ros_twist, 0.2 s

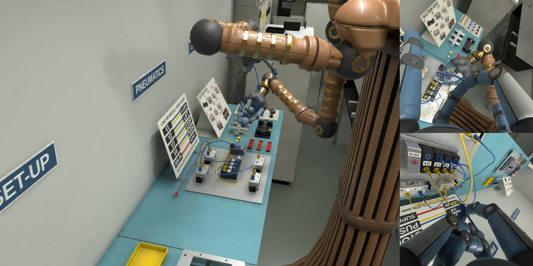R 470 -297 285, 34 73 -60, 25 54 80, 0, tips 0 32 136, 12 -1 179, 0 -22 87, -15 1 180. L 450 -270 590, 0 -72 -69, -24 -67 70, 0, tips 0 7 163, 123 0 175, 0 -8 162, -115 0 177. Base. Camera 252 1447 1071, 22 -87 -44, -97 -26 2

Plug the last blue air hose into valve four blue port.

right_twist: {linear: {x: -0.005, y: -0.038, z: -0.028}, angular: {x: 0.02, y: 0.00, z: 0.04}}
right_gripper: {position: 0.000}
right_thumb: {thumb_x: 0.000, thumb_y: 0.000, thumb_z: 0.000}
right_index: {index_x: 0.000, index_y: 0.000, index_z: 0.000}
right_middle: {middle_x: 0.000, middle_y: 0.000, middle_z: 0.000}
right_ring: {ring_x: 0.000, ring_y: 0.000, ring_z: 0.000}
left_twist: {linear: {x: -0.007, y: -0.040, z: -0.032}, angular: {x: 0.00, y: 0.00, z: 0.00}}
left_gripper: {position: 0.000}
left_thumb: {thumb_x: 0.000, thumb_y: 0.000, thumb_z: 0.000}
left_index: {index_x: 0.000, index_y: 0.000, index_z: 0.000}
left_middle: {middle_x: 0.000, middle_y: 0.000, middle_z: 0.000}
left_ring: {ring_x: 0.000, ring_y: 0.000, ring_z: 0.000}
cmd_vel: {linear: {x: 0.000, y: 0.000}, angular: {z: 0.00}}
